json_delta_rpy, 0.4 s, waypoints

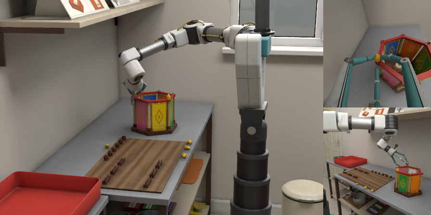R 637 -421 190, 30 -77 -56, -85 6 -53, 31, tips 0 -15 201, 14 8 200, -31 18 200. Base. Camera -195 1854 793, 28 -92 -27, -96 -29 -1

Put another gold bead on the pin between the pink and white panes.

{"arm": {"position": {"x": 0.1, "y": 0.4, "z": -10.8}, "grip": 0.09, "thumb": {"thumb_x": 0.0, "thumb_y": 6.0, "thumb_z": -1.8}, "index": {"index_x": -7.4, "index_y": -10.6, "index_z": -3.5}, "middle": {"middle_x": -0.4, "middle_y": 0.1, "middle_z": -0.1}}, "base": {"forward": -0.2, "left": 0.1, "turn_left": 0.0}}
